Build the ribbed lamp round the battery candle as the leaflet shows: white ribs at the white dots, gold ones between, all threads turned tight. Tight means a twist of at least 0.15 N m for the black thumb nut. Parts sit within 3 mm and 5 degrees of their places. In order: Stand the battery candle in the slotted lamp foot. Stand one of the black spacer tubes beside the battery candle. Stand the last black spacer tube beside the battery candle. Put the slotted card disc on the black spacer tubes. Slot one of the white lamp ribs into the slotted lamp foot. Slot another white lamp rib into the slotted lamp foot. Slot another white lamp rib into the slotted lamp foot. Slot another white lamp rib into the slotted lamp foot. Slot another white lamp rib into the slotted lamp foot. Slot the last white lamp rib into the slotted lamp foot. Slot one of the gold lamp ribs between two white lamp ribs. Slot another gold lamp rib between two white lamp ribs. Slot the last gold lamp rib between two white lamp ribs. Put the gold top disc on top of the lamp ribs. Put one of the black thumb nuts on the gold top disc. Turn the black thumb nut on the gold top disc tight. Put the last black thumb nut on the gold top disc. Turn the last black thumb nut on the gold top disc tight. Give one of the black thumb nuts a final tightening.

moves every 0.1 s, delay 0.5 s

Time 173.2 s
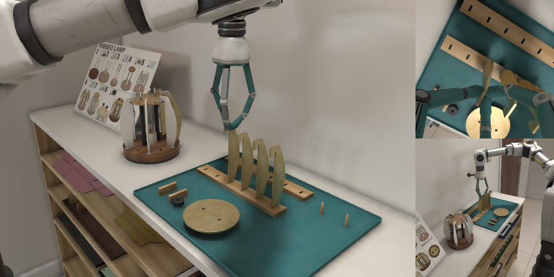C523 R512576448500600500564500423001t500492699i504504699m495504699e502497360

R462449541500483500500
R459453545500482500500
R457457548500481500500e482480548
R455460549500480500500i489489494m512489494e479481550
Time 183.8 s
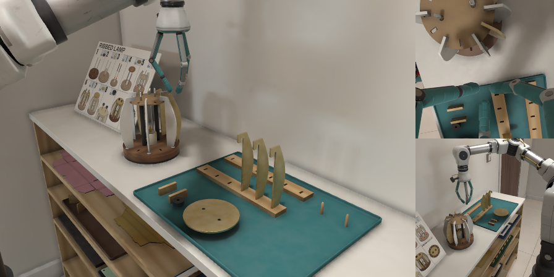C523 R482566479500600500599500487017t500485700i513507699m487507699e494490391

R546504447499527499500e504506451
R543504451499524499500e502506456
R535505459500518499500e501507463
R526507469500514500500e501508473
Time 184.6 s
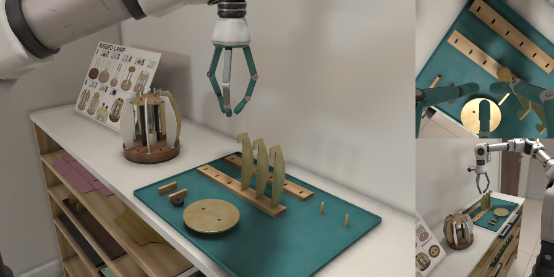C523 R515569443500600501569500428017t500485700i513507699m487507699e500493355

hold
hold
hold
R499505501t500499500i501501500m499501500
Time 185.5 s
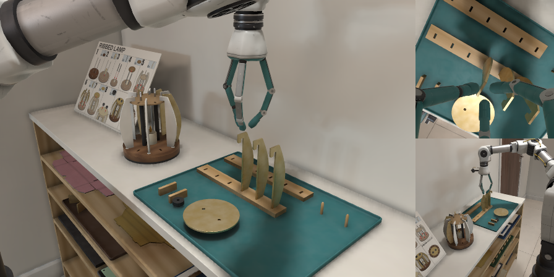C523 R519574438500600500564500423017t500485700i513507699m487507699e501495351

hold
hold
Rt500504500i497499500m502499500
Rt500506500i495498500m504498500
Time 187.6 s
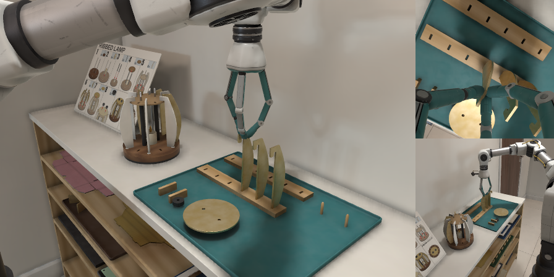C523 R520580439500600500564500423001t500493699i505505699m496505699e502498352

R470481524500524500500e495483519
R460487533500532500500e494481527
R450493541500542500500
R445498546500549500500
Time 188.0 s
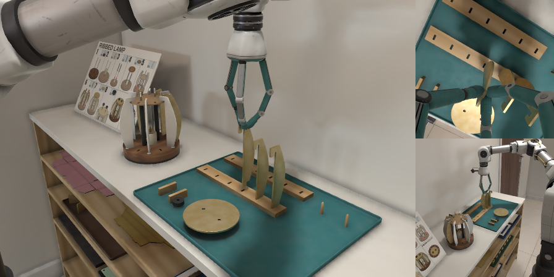C523 R519572439500600500563500422001t500493699i505505699m496505699e501495352

R441500549501554500500
R440502550501556500500e485481549
R440502549501556500500e481480550
R441502548501555500500t500513495i490489494m511487494e477480552
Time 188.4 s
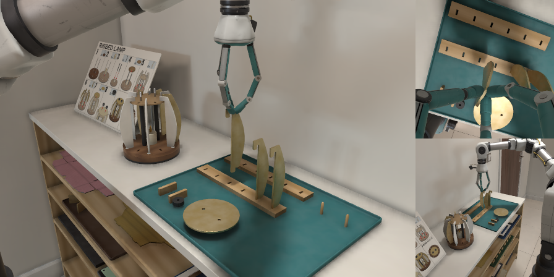C523 R509566447500600500538500408001t500493699i505504699m495504699e498488361

R445502545501549500500
R451503540501542500500
R460503533501533500500
R469503526501524500500i491490495m510488494
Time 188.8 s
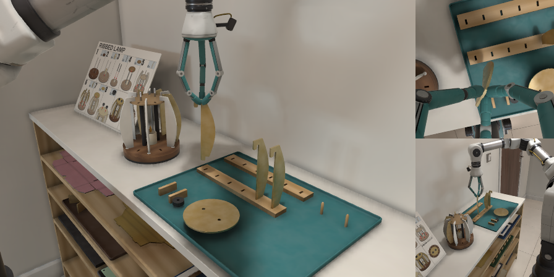C523 R490567464501600500477500403001t500493699i505504699m495504699e493481378

R479506517501516500500
R487508510501509500500
R494507505
hold
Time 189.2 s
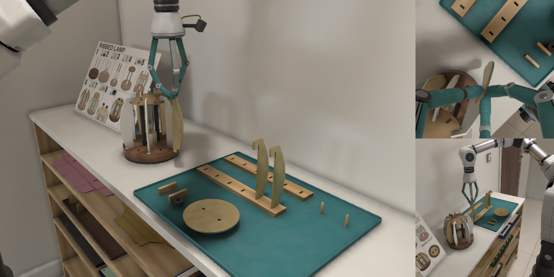C523 R472568479501600500428501430001t500492699i505503698m495503699e485476395

hold
hold
R496500507i492490496m509488495
R495500514
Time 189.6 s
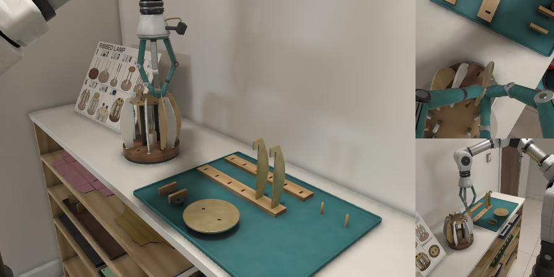C523 R465570485502600500417501445001t500492699i505503698m495503699e482476400

R494500517
R494500515
R495501509
R497501504
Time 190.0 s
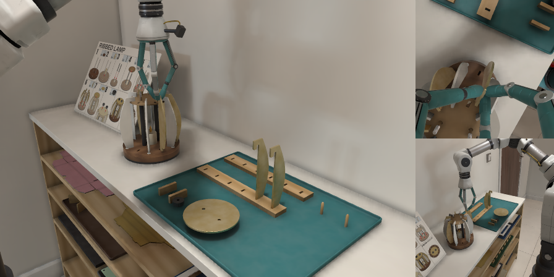C523 R465571486501600500416501445001t500492699i505503699m495503699e482476401

R498504502
R499506501i493489496m508487495
hold
hold
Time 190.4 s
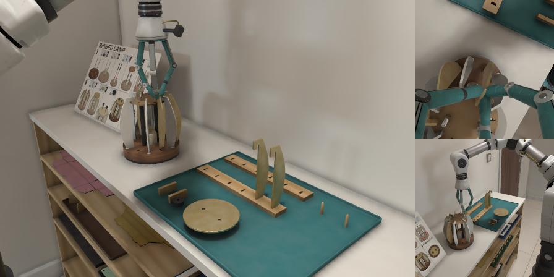C523 R464572491501600500417501445001t500492699i506503699m495503699e480477405

R497500500
R496500499
R496500500
hold
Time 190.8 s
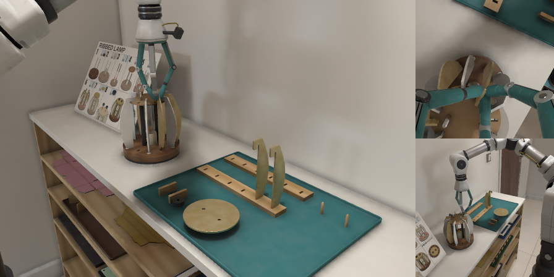C523 R464573491501600500416501445001t500491700i506503699m495503699e480478406

hold
hold
R498499500
hold
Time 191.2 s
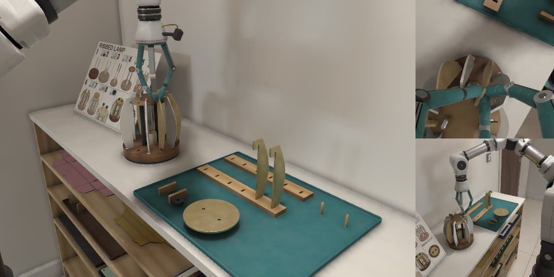C523 R463574491501600500416501445001t500491700i506503699m495503699e480478406

R498501500
R498503500
hold
hold
R498500500
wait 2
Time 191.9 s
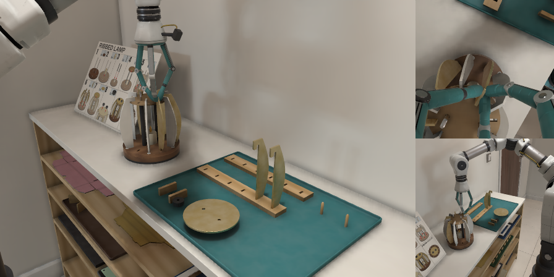C523 R463574491501600500416501445001t500491700i506503699m495503699e480478406

R499501500
hold
R499501500
Rt499515495i494489496m508488495
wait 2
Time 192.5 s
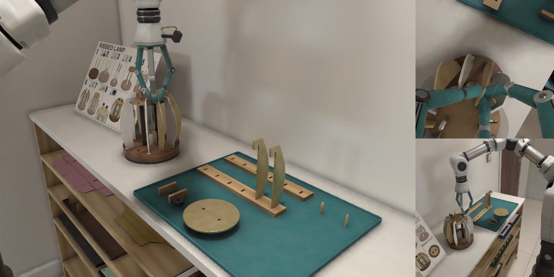C523 R463575491501600500417501445001t500491700i506503699m495503699e481479406

Rt500508497i497495498m504494498
Rt500501500i500501500m500501500
Rt500499500i501501500m499500500
Rt500499500i501500500m498500500
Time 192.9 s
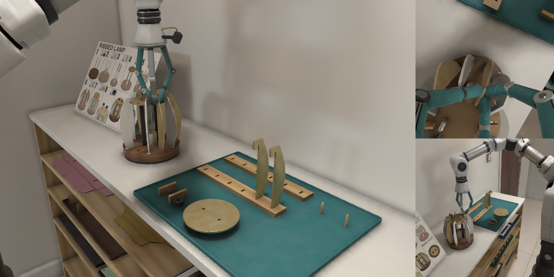C523 R463576491501600500416501445001t500491700i506503699m495503699e481479406

Rt500498500i502500500m498500500
Rt500498500i503501500m497501500
Rt500495499i505503500m494503500
Rt500497499
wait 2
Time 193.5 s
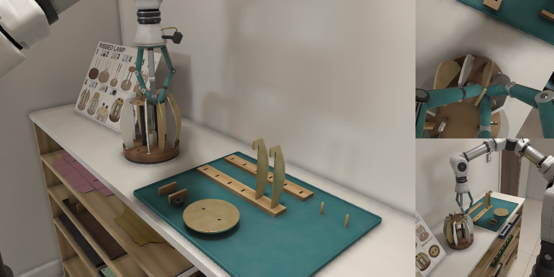C523 R463576491501600500416501445005t500489700i507504699m494504699e481479406

R498494500
R498486500i501500500
R501480498500499500500
R505481495500497500500
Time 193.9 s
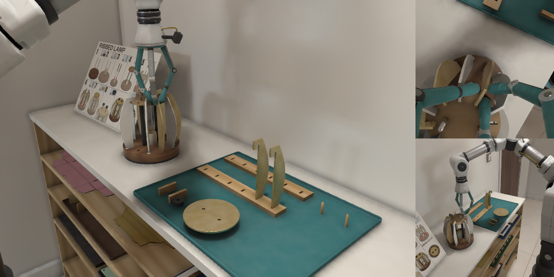C523 R463576491501600500416501445016t500485699i512507699m488507699e481479406

R512485487500492500500e506495484
R522489478499486500500
R532492468499479500500
R541493459499472500500
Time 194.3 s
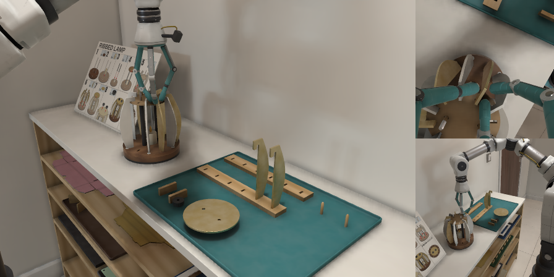C523 R463573491501600500417501445016t500485699i513507699m488507699e480478405

R546494453499466500500
R549495450499462500500
R551495449499459500500e522514444
R551495450499457500500
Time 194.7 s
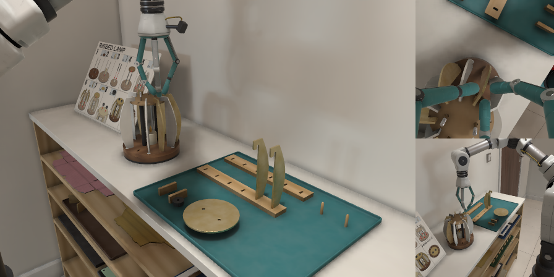C523 R468568486501600500423501436017t500485699i513507699m488507699e484476398

R551494449499456500500
R550495449499456500500
R551495449499457500500
R551496449499458500500e507518454
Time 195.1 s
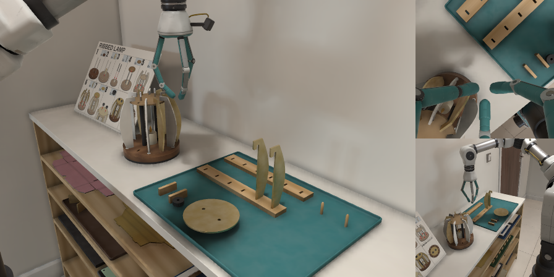C523 R485567470501600500454501411017t500485699i513507699m488507699e493481379

R549498451499461500500e504516458
R546501454499465499500
R539507461499470499500
R530514470499476499500
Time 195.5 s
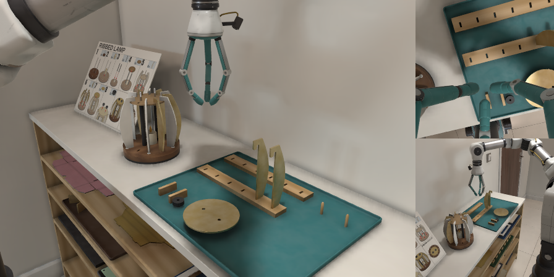C523 R503565453500600500504500400017t500485699i513507699m488507699e498487361

R519518480500484500500
R509520490500490500500
R502516496
R499509500
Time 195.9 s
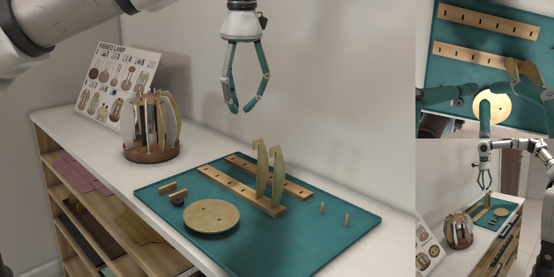C523 R520565436500600500547500412017t500485699i513507699m488507699e499492348

hold
hold
hold
R499506501500499499500t500499500i501501500m498501500
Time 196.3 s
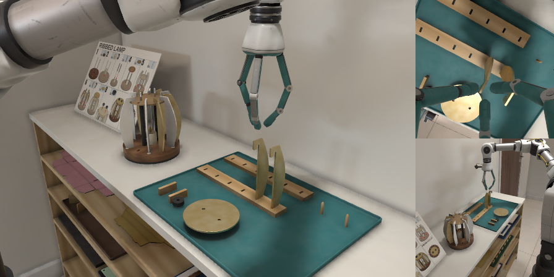C523 R527572429499600500563500422017t500485699i513507699m488507699e500497344

R500514501
R499518500
R499516500
R499510500
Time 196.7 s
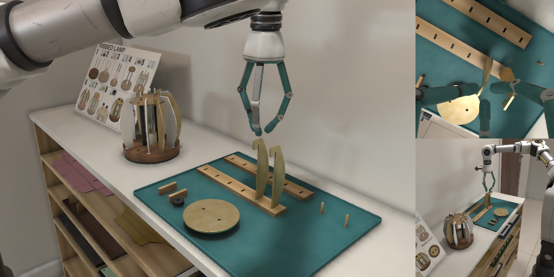C523 R527573429500600500563500423017t500485699i513507699m488507699e500497344

hold
hold
hold
hold
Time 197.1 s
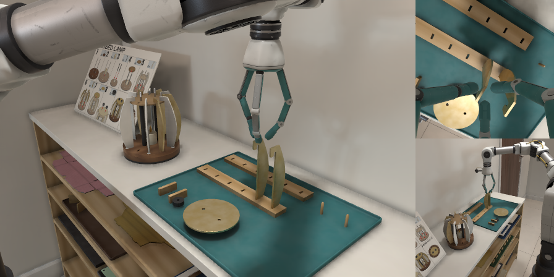C523 R527579429500600500564500423020t500484699i514508699m486508699e501500344

Rt500504500i496498500m504498500
hold
Rt500504500m504498500
Rt500504500i496498500m504498500
Rt500504500m504498500
Rt500504500i496498500m504498500
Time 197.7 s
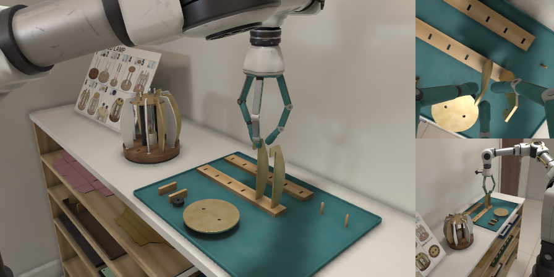C523 R527580429500600500564500423019t500484699i514508699m486508699e501500344

Rt500499500i496497500m504497500
Rt500499500i501500500m504497500
Ri501500500m505496500
Rt500505499i495497498m504497498
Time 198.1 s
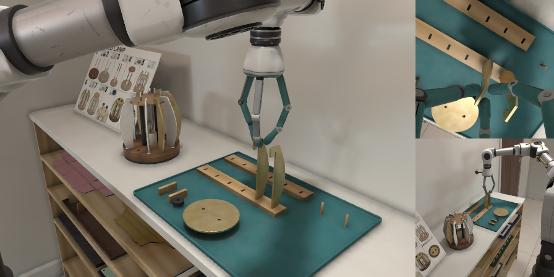C523 R527580429500600500564500423008t500490699i509505699m491506699e501500344

Rt500510497i489493496m509494495
Rt500514495i483490493m514491492
R498494500i485491493e499496500
R498485500t500513495i485491493
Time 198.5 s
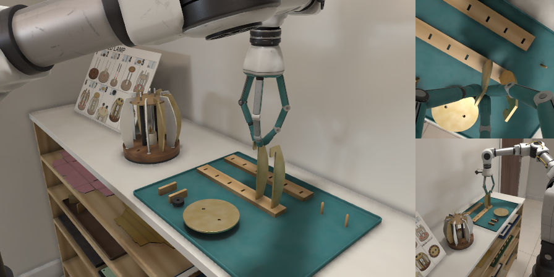C523 R527580429500600500564500423005t500489700i507504700m495504700e501500344

R497478501
R496476502500501500500
R490476507500505500500
R481477513499511500500
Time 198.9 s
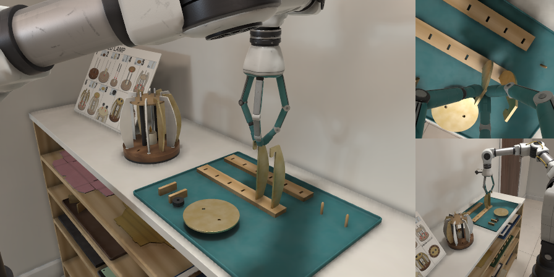C523 R527580429500600500564500423000t500491699i505503699m496503699e501500344

R468476521499518500500
R456473529500526500500
R447470534500533500500e493475524
R442469537500538500500e490470529
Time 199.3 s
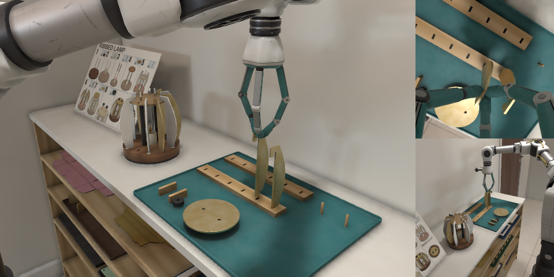C523 R527574430500600500564500423000t500491699i505503699m496503699e500496345

R440468539500541500500
R439468540500544500500
R439468540500546500500
R439468540500548500500e478467538
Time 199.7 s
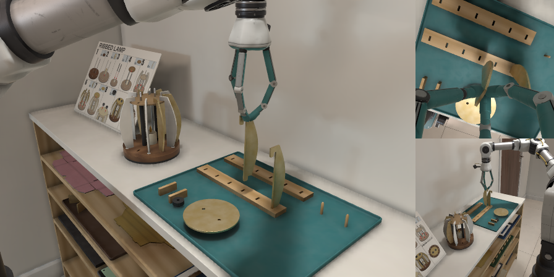C523 R516565437500600500544500410000t500491699i505503699m496503699e499490351

R439468540500549500500e474465539
R439469540501550500500e470465539
R438469540501550500500e466466539
R438469540500550500500
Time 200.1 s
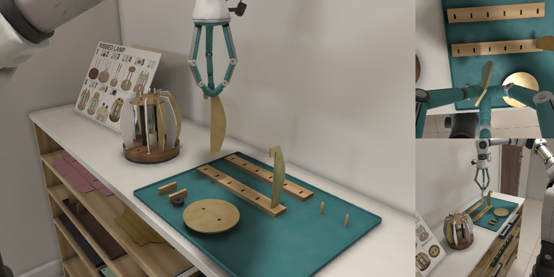C523 R496555450501600499497499400000t500491699i505503699m496503699e494479364

R440471539500549500500
R442475537500546500500
R448486533501541499500
R456499528501534499500
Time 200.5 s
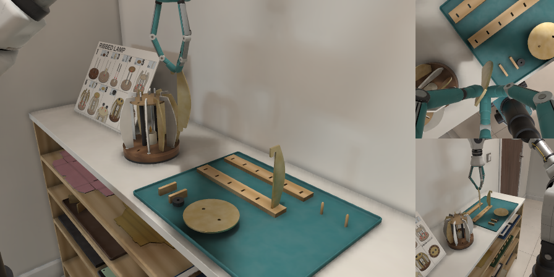C523 R476544464501600499443499418000t500491699i505503699m496503699e483466378

R466517522500531500500
R476535516500531500500e485499520
R484551510501533500500e491503518
R491563504501535499500e495505516
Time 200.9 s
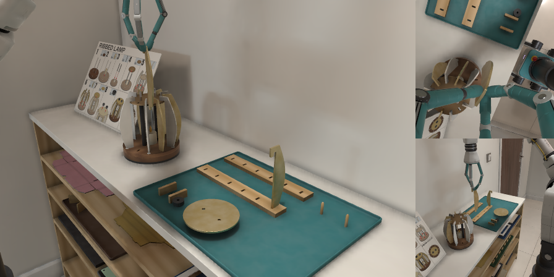C523 R456535477501600498408500461000t500491699i505503699m496503699e469457392

R495565501501533500500e498508516
R498561500500529500500e499509517
R499549500500522500500e503512515
R500536502501515500500e510515512
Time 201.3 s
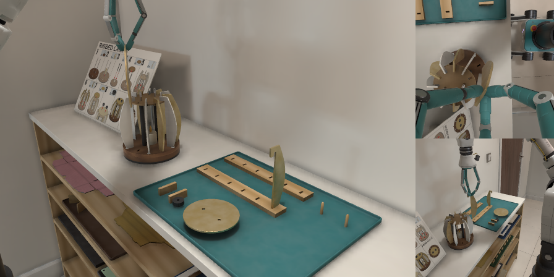C523 R445542484501600498400501499000t500491699i505503699m496503699e462455400

R500522502501508500500e512515508
Re510511504
hold
R498500500
